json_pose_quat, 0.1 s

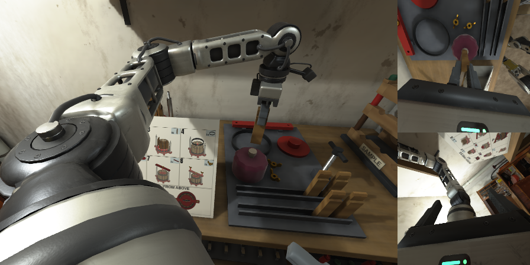R 169 60 273, -25 96 11, -50 -3 -86, 110. L 467 319 252, 2 -1 -100, -78 -62 -1, 15. Base. Head 57 38. Camera 87 73 522, 43 66 -61, 84 -54 0
{"right": {"position": [0.169, 0.060, 0.273], "rotation": [0.690, -0.662, 0.089, 0.281], "gripper": 0.110}, "left": {"position": [0.467, 0.319, 0.252], "rotation": [0.001, -0.900, 0.436, -0.013], "gripper": 0.015}, "base": [0.000, 0.000, 0.000], "head": [0.999, 0.661]}

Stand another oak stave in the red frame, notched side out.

{"right": {"position": [0.168, 0.060, 0.273]}, "left": {"position": [0.440, 0.378, 0.266], "rotation": [0.004, -0.880, 0.475, -0.009], "gripper": 0.000}}
